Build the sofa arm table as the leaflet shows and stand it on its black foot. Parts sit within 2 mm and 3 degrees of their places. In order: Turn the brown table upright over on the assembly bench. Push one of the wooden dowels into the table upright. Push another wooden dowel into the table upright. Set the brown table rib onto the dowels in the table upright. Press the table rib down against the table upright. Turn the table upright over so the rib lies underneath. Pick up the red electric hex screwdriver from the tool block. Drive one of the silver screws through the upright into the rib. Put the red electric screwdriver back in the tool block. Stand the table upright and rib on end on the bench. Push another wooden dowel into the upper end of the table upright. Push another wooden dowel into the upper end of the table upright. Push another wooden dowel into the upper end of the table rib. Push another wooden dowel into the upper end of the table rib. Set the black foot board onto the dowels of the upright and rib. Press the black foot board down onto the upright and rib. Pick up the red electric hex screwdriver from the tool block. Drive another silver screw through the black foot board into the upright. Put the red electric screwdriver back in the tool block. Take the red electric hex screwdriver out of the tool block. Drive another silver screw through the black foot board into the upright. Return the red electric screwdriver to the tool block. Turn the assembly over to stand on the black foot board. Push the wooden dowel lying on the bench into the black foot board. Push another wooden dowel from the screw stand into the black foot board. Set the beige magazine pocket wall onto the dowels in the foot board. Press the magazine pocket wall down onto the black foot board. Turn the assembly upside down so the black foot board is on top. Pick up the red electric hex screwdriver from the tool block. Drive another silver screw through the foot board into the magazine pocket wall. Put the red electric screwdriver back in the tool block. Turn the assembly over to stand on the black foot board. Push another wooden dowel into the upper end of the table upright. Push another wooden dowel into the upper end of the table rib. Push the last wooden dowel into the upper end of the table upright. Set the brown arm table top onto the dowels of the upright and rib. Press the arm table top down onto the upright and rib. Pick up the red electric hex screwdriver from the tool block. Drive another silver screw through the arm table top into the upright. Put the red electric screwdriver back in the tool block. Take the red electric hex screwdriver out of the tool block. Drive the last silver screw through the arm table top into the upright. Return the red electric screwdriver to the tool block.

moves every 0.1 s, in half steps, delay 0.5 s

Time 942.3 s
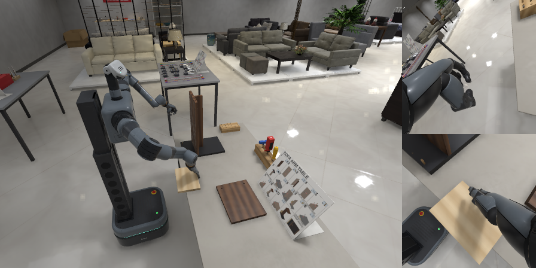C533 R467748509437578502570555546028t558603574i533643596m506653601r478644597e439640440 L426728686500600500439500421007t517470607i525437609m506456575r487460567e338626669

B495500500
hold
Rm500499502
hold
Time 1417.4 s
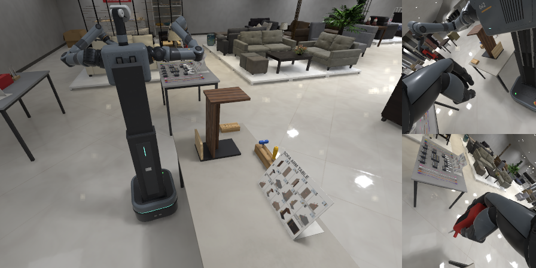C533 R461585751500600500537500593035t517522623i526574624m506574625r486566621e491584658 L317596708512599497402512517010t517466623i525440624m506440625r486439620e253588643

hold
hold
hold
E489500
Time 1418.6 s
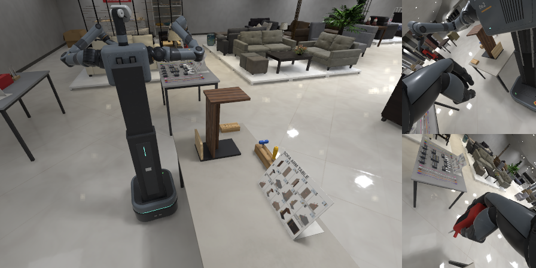C533 R462585749500600500537500593035t517522623i526574624m506573625r486566621e491584657 L318596706512599498402512517010t517466623i525440624m506440625r486439620e253588643

hold
hold
hold
hold
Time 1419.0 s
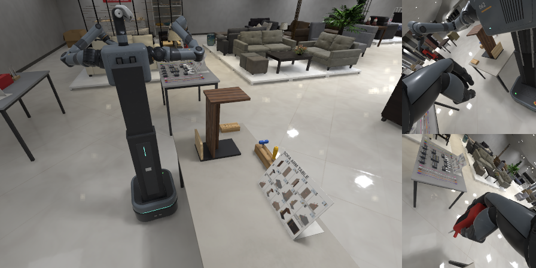C533 R462585749500600500537500593035t517522623i526574624m506573625r486566621e491584657 L318596706512599498402512517010t517466623i525440624m506440625r486439620e253588643

hold
hold
hold
R529522484500508500500
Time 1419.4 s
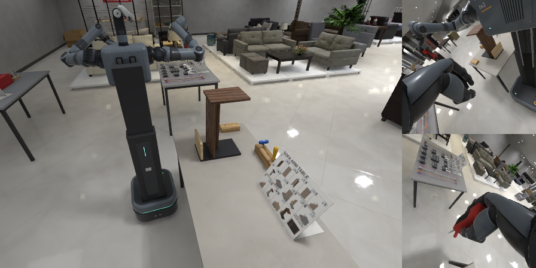C533 R462585749500600500537500593035t517522623i526574624m506573625r486566621e491584657 L318596706512599498402512517010t517466623i525440624m506440625r486439620e253588643

R559546469500516500500
R573556461500518500500
R574554460500520500500
R571554461498520499500
R568552464498518499500
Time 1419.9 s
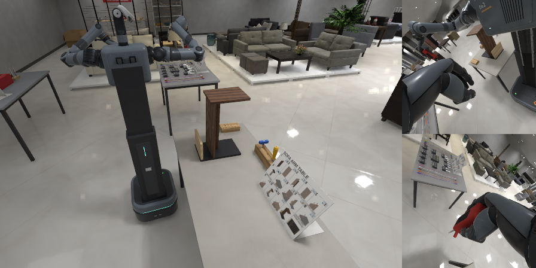C533 R462585749500600500537500593035t517522623i526574624m506573625r486566621e491584657 L318596706512599498402512517010t517466623i525440624m506440625r486439620e253588643

R565552465500518500500e495532446
R567554465501520498500
R568554462499520497500
R568552462498518499500
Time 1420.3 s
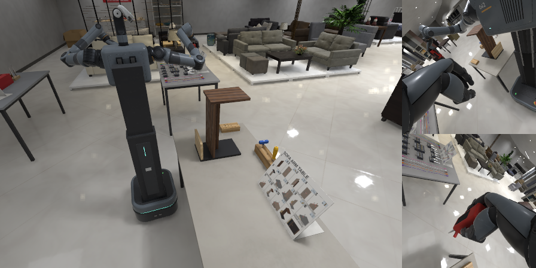C533 R480599740499600501552500585035t517522623i526574624m506573625r486566621e491599645 L318596706512599498402512517010t517466623i525440624m506440625r486439620e253588643

R570552462500518500500
R569552464500520500500
R568554464500520500500
R568554464500518500500e487512464
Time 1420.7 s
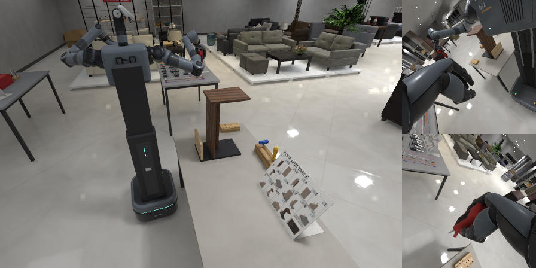C533 R495611733500600501564500577035t517522623i526574624m506573625r486566621e489606633 L318596706512599498402512517010t517466623i525440624m506440625r486439620e253588643

R568554464500518500500
R568552464501520498500
R568554462499520497500
R568552462498518499500
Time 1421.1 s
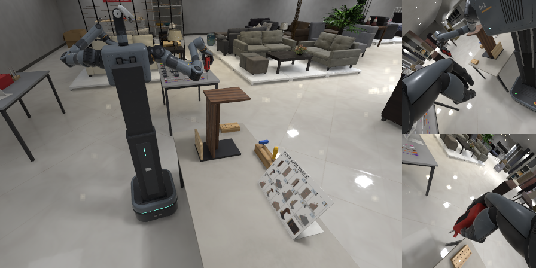C533 R509622726499600501573500568035t517522623i526573624m506573625r486566621e487611626 L318596706512599498402512517010t517466623i525440624m506440625r486439620e253588643

R568554462500518500500
R568552464501520498500
R565552465501520498500
R567552465500518500500e497504501
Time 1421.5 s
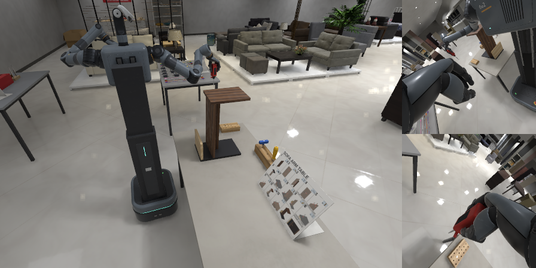C533 R525634718499600501582500557035t517522623i526573624m506573625r486566621e484614620 L318596706512599498402512517010t517466623i525440624m506440625r486439620e253588643

R568552464500518500500e500502504
R568550464501520498500e500506511
R567552465501520498500e499508517
R565552465501520498500e501506522
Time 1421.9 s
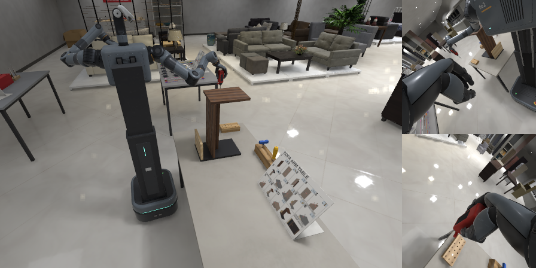C533 R540647710500600501590500544035t517522623i526573624m506573625r486566621e481617618 L318596706512599498402512517010t517466623i525440624m506440625r486439620e253588643

R556556461501524498500
R544560458501528498500
R522560459500532500500
R501558461500534500500
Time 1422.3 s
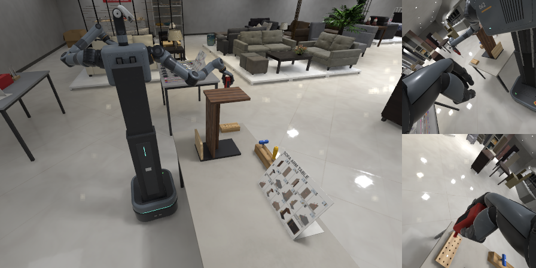C533 R557661702499600501596501529035t517522623i526573624m506573625r486566621e481618620 L318596706512599498402512517010t517466623i525440624m506440625r486439620e253588643

R481554462501534498500
R471552461501534498500
R464550463500534500500
R461550464500536500500
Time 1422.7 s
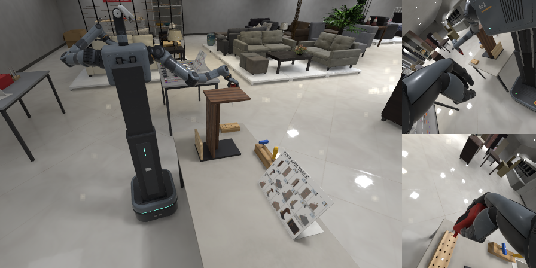C533 R567673694499600501599500512035t517522623i526573624m506573625r486566621e480620624 L318596706512599498402512517010t517466623i525440624m506440625r486439620e253588643

R463550465498536499500
R463552465499534502500e477522499
R461552464499534502500
R465546465500532500500
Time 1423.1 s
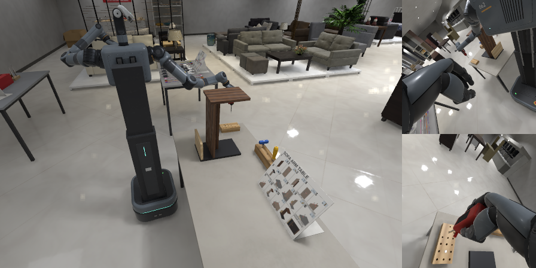C533 R563687684500600502599500483035t517522623i526573624m506573625r486566621e474628624 L318596706512599498402512517010t517466623i525440624m506440625r486439620e253588643

R478526480500520500500
hold
R498498499
hold
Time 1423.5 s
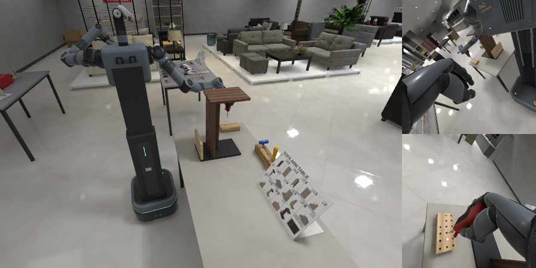C533 R556697677500600502592501460035t517522623i526573624m506573625r486566621e469633623 L318596706512599498402512517010t517466623i525440624m506440625r486439620e253588643

hold
hold
hold
hold
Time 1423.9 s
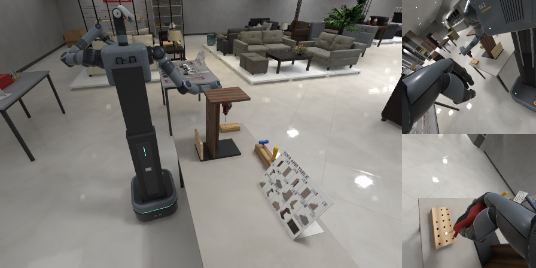C533 R552702674500600502586501449035t517522623i526573624m506573625r486566621e465636624 L318596706512599498402512517010t517466623i525440624m506440625r486439620e253588643

R499498502
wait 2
Rt507546480
R499500502
R500508504499500497500
R499512506
R498512504
R499508502
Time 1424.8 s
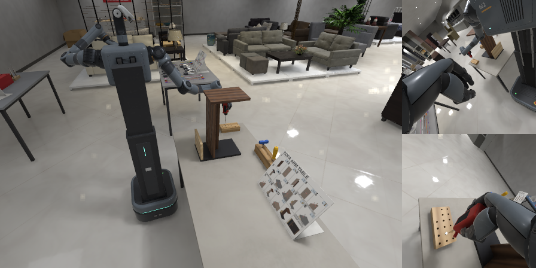C533 R552702674500600502586501449035t517522623i526573624m506573625r486566621e465636624 L318596706512599498402512517010t517466623i525440624m506440625r486439620e253588643

hold
hold
hold
R499500497
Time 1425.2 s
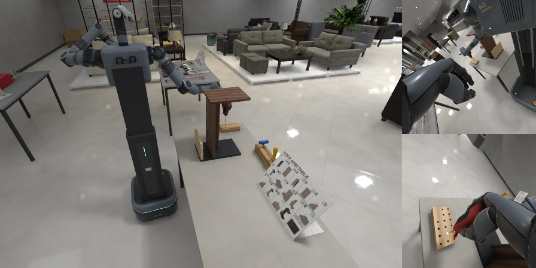C533 R552705675501600501586500449035t516522623i526573624m506573625r486566621e465636626 L318596706512599498402512517010t517466623i525440624m506440625r486439620e253588643

R499506497
R499508497
R500506500
R501506498
R500504500
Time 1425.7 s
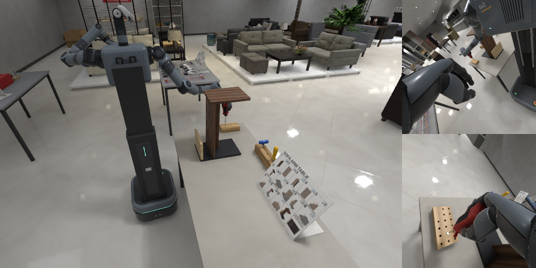C533 R552706675501600501586500449035t516522623i526573624m506573625r486566621e465636626 L318596706512599498402512517010t517466623i525440624m506440625r486439620e253588643

R498502499
R498502499
hold
hold
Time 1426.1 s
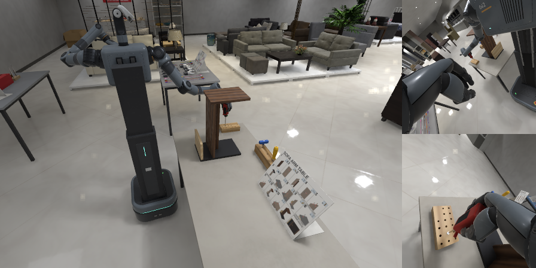C533 R552708675501600501586500449035t516522623i526573624m506573625r486566621e465637627 L318596706512599498402512517010t517466623i525440624m506440625r486439620e253588643

R500500500
hold
hold
R500492500
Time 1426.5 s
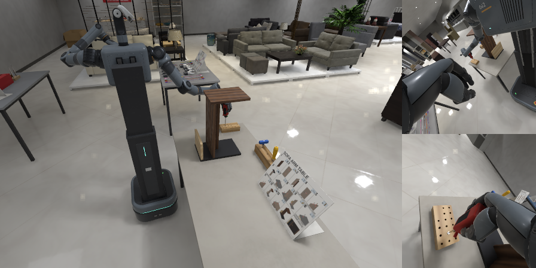C533 R552709675501600501586500449035t516522623i526573624m506573625r486566621e465637627 L318596706512599498402512517010t517466623i525440624m506440625r486439620e253588643

R500482500
R500476500
R498474499
R499476497
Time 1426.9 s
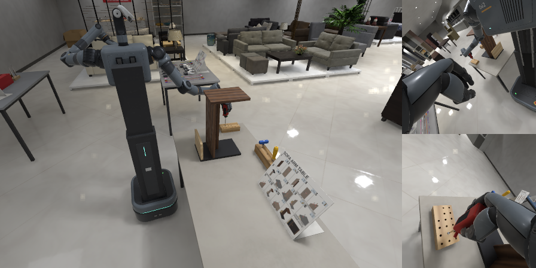C533 R552709675501600501586500449035t516522623i526573624m506573625r486566621e465637628 L318596706512599498402512517010t517466623i525440624m506440625r486439620e253588643

R499478497
R500486500
hold
hold
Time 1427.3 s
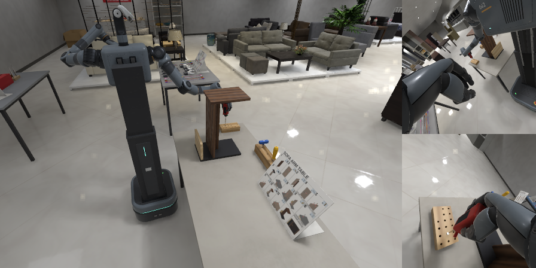C533 R552706675501600501586500449035t516522623i526573624m506573625r486566621e465637626 L318596706512599498402512517010t517466623i525440624m506440625r486439620e253588643

hold
R498504499
R497514501
R499518502
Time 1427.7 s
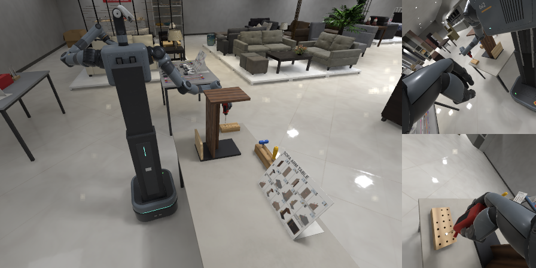C533 R552702675501600501586500449035t516522623i526573624m506573625r486566621e465636625 L318596706512599498402512517010t517466623i525440624m506440625r486439620e253588643

R499516502
R500512500
R500508500
R498504499
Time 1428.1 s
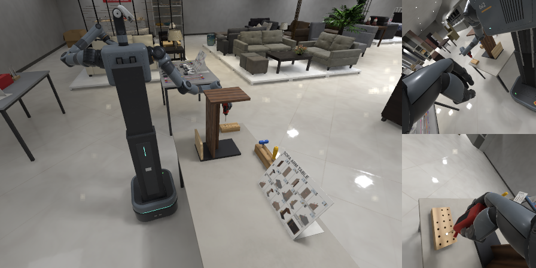C533 R552704675501600501586500449035t516522623i526573624m506573625r486566621e465636625 L318596706512599498402512517010t517466623i525440624m506440625r486439620e253588643

R498504499
R498504499
R500502500
hold
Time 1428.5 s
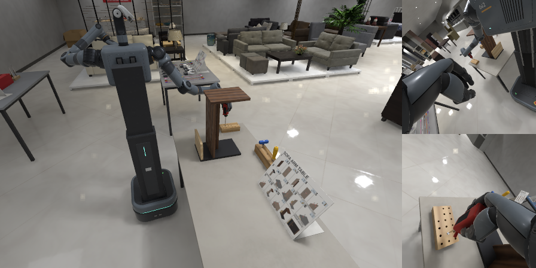C533 R552708675501600501586500449035t516522623i526573624m506573625r486566621e465637627 L318596706512599498402512517010t517466623i525440624m506440625r486439620e253588643

R498500499
hold
hold
R501490498
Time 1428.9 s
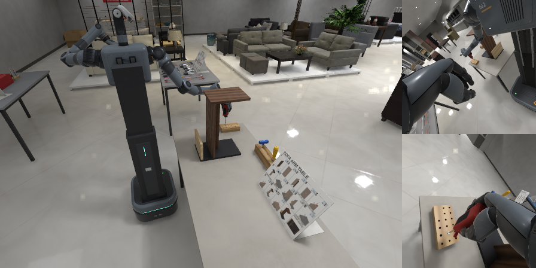C533 R552709675501600501586500449035t516522623i526573624m506573625r486566621e465637628 L318596706512599498402512517010t517466623i525440624m506440625r486439620e253588643

R501480498
R500476500
R499476502
R500474500e507492490
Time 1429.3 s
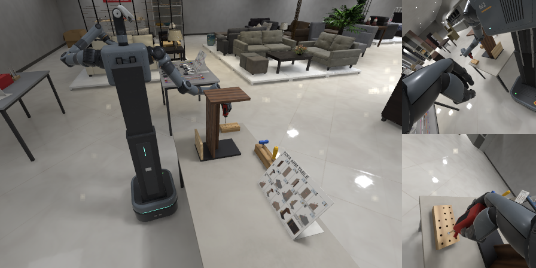C533 R552709675501600501586500449035t516522623i526573624m506573625r486566621e465637628 L318596706512599498402512517010t517466623i525440624m506440625r486439620e253588643

R500474500
R500484500
hold
hold
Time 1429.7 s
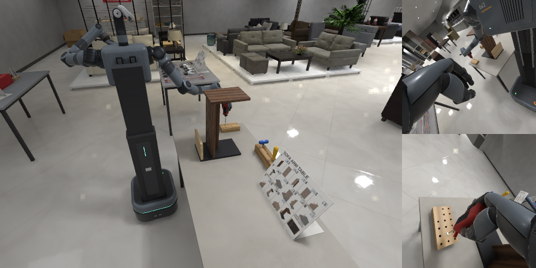C533 R552705675501600501586500449035t516522623i526573624m506573625r486566621e465637626 L318596706512599498402512517010t517466623i525440624m506440625r486439620e253588643

hold
R498496499
R498500499
R498510499
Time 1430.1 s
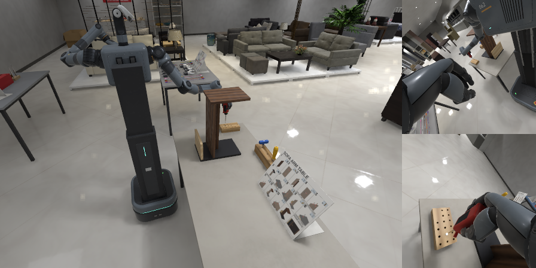C533 R552702675501600501586500449035t516522623i526573624m506573625r486566621e466636625 L318596706512599498402512517010t517466623i525440624m506440625r486439620e253587643

R498516499
R500518500
R500516500
R499512497
R498508499
R498506499
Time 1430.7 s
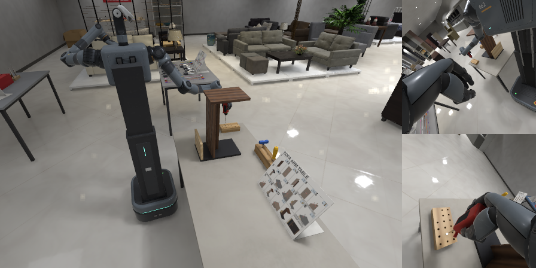C533 R552703675501600501586500449035t516522623i526573624m506573625r486566621e466636625 L318596706512599498402512517010t517466623i525440624m506440625r486439620e253587643

R500502500
R500502500
R500504500
R498504499
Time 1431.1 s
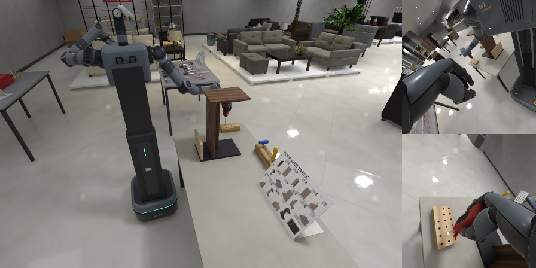C533 R552708675501600501586500449035t516522623i526573624m506573625r486566621e465636627 L318596706512599498402512517010t517466623i525440624m506440625r486439620e253587643

R498504499
hold
hold
hold
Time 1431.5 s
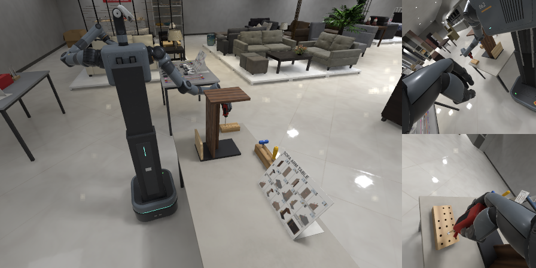C533 R552709675501600501586500449035t516522623i526573624m506573625r486566621e465637628 L318596706512599498402512517010t517466623i525440624m506440625r486439620e253587643

R501502498
R501500498
R498496499
R500494500
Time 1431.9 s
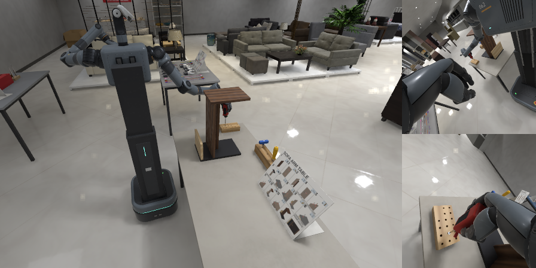C533 R552709675501600501586499449035t516522623i526573624m506573625r486566621e465637628 L318596706512599498402512517010t517466623i525440624m506440625r486439620e253587643

R502490501
R500488500
R498488499
R498488499
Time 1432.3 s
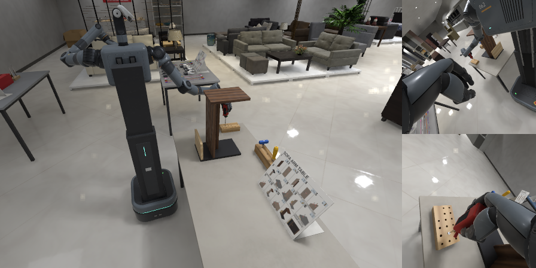C533 R552709675501600501586500449035t516522623i526573624m506573625r486566621e465637628 L318596706512599498402512517010t517466623i525440624m506440625r486439620e253587643

R500484500
R500484500
R500484500
R498482499
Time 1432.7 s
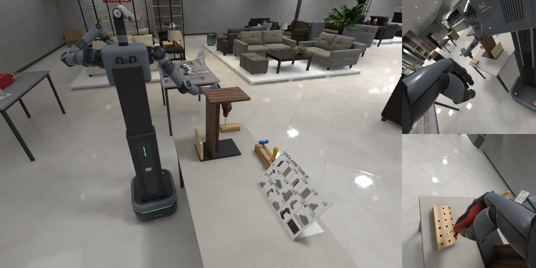C533 R552708675501600501586500449035t516522623i526573624m506573625r486566621e465636627 L318596706512599498402512517010t517466623i525440624m506440625r486439620e253587643

R499482497
R499484497
R500488500t509546480
hold
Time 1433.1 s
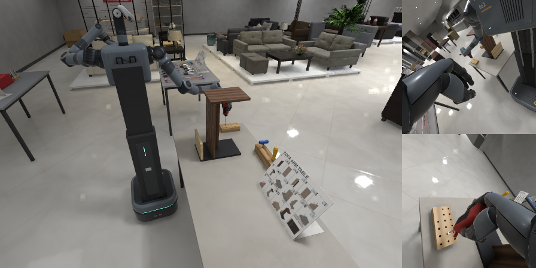C533 R552705675501600501586500449035t516522623i526573624m506573625r486566621e465636626 L318596706512599498402512517010t517466623i525440624m506440625r486439620e253587643

hold
hold
hold
R498480499
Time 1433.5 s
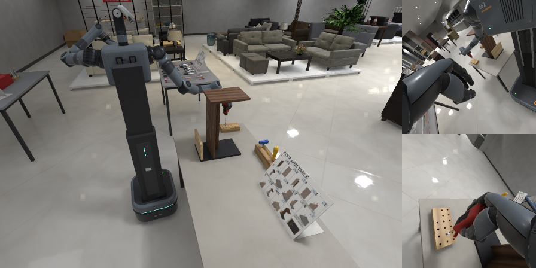C533 R552702675501600501586500449035t516522623i526573624m506573625r486566621e465636625 L318596706512599498402512517010t517466623i525440624m506440625r486439620e253587643

R498464499
R500456500t506546480
R502456501
R509450508500496500500e517486492
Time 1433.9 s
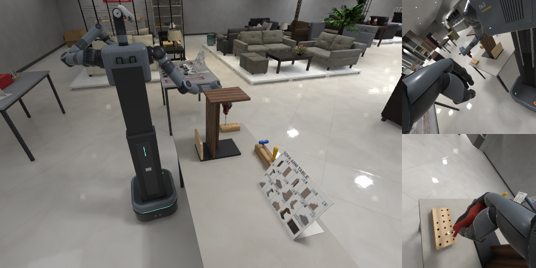C533 R552702675501600501586500449035t518521623i526574625m506573625r486566621e465636625 L318596706512599498402512517010t517466623i525440624m506440625r486439620e253587643

R518442519500492500500
R527434529500488500500
R533430534502484501500
R537426535502484501500
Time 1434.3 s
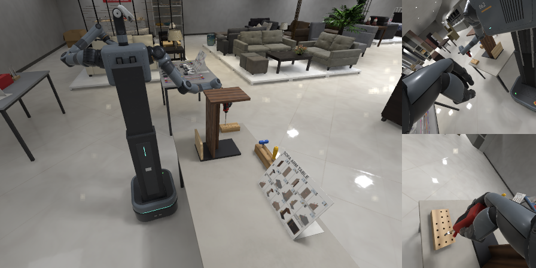C533 R552696675501600501586500449035t518521623i526574625m506573625r486566621e466635623 L318596706512599498402512517010t517466623i525440624m506440625r486439620e253587643

R536426537500484500500
R536426537500484500500
R535426536501484498500t505546480
R530424537501484498500e531462520
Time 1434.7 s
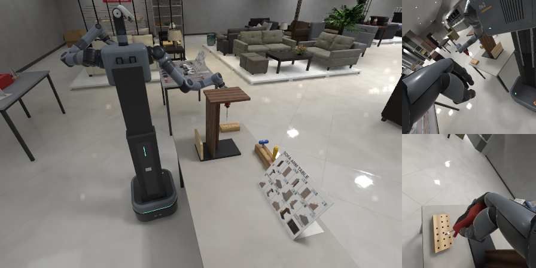C533 R556684679501600501589500454035t518521623i526573625m506573625r486566621e470632623 L318596706512599498402512517010t517466623i525440624m506440625r486439620e253588643

R520424539500480500500
R497424542500476500500
R472426545501472498500
R450434542501470498500
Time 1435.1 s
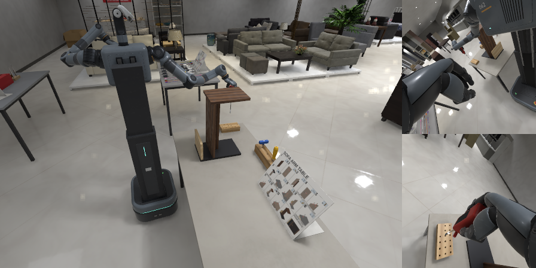C533 R564669687500600502594500465035t518521623i526573625m506573625r486566621e477626629 L318596706512599498402512517010t517466623i525440624m506440625r486439620e253588643

R432444538500470500500
R425450538502468501500
R424450540502468501500e499498482
R425452538500470500500
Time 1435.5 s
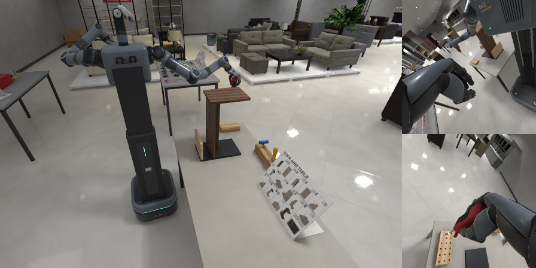C533 R568653696500600502598500480035t516521623i526573624m506573625r486566621e483619632 L318596706512599498402512517010t517466623i525440624m506440625r486439620e253587643

R425450538500470500500
R425452538501470503500
R424450540501468503500
R424450540500468500500
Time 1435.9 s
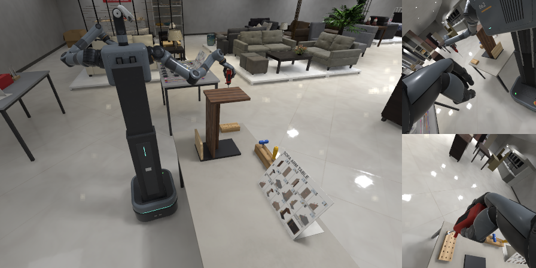C533 R552639706501600503600499507035t516521623i526573624m506573625r486566621e482619628 L318596706512599498402512517010t517466623i525440624m506440625r486439620e253587643

R424450540500470500500e510488513
R423450539500470500500
R423450539499470502500
R424450540501468503500
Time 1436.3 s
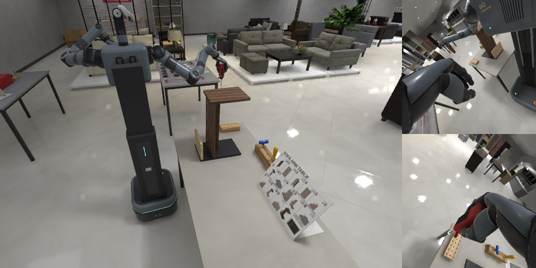C533 R538630713500600503596499527035t516521623i526573624m506573625r486566621e482618627 L318596706512599498402512517010t517466623i525440624m506440625r486439620e253587643

R424448540502468501500t509546480m500481492
R424448540500470500500
R424450540500470500500e513476536
R425450538502468501500
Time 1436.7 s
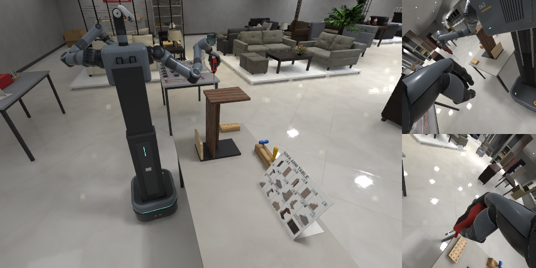C533 R519619722500600502586499551035t516521623i526573624m506573625r486567621e484616632 L318596706512599498402512517010t517466623i525440624m506440625r486439620e253587643

R425450538502468501500
R425448538502470501500
R425450538499470502500
R423450539499470502500
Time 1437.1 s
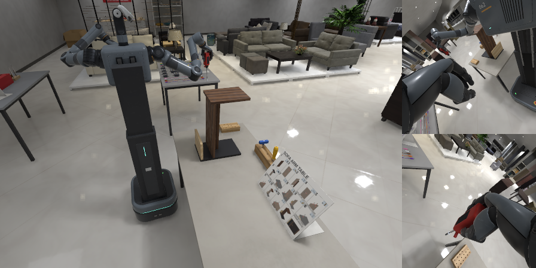C533 R502608731500600502571499570035t517521623i526573624m506573624r486566621e486612639 L318596706512599498402512517010t517466623i525440624m506440625r486439620e253588643

R425450538502470501500
R425450538502470501500
R425450538502468501500e502450542
R425448538502468501500
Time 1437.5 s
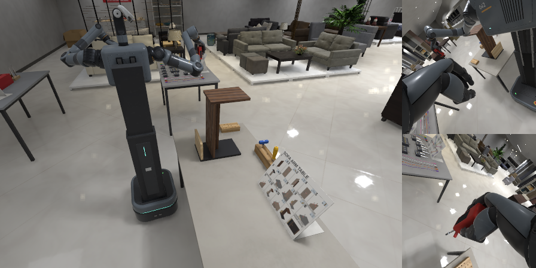C533 R486598739499600502553498585035t517521623i526573624m506573624r486566621e488606649 L318596706512599498402512517010t517466623i525440624m506440625r486439620e253588643

R423448537502470501500
R423448537502470501500
R431452536502472501500
R456468522504482502500
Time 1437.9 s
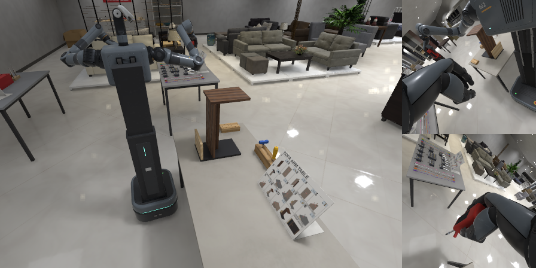C533 R471589747499600502535499594035t517521623i526573624m506573624r486566621e488599657 L318596706512599498402512517010t517466623i525440624m506440625r486439620e253588643

hold
hold
hold
hold
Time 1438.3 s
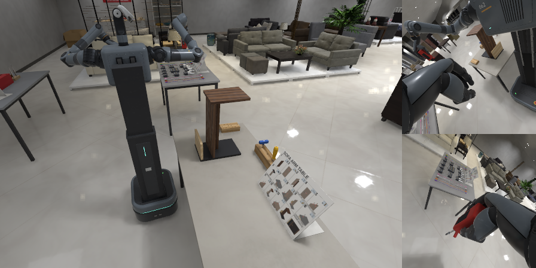C533 R455579755499600501512499599035t517521623i526573624m506573624r486566621e487586666 L318596706512599498402512517010t517466623i525440624m506440625r486439620e253588643

hold
B494500500
B483500500
R501494494500500500500t506546480m500482493 B471500501
